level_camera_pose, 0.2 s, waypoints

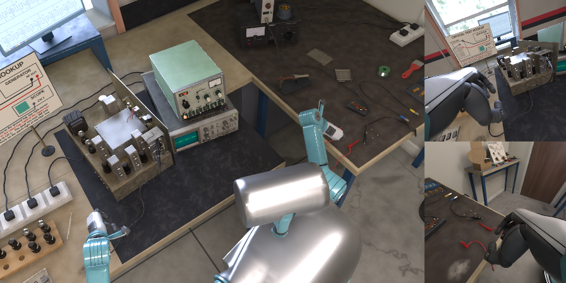R 470 1287 1004, 25 78 57, 77 20 -61, 11, tips 17 28 106, 18 66 108, 6 43 74. L -388 1119 523, 18 89 42, 71 17 -68, 11, tips 17 -28 106, 18 -65 107, 6 -43 74. Base. Camera 1389, -4 80 60, 100 5 0
R617822501525578557577520439011t500500500i500500500m500500500 L403780381518589542571517432011t500500500i500500500m500500500 B500500500

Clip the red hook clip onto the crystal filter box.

R626829497531586541568510428011m500500501 Lt501500500
